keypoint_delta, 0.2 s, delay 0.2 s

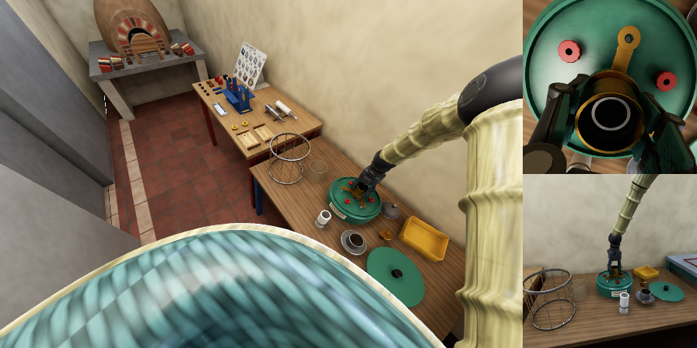R 515 766 485, 0 100 0, 56 0 -83, 55. Base. Camera 1621, 0 80 61, 100 0 0

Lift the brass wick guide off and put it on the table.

R498435500505500493496500507 B500500500
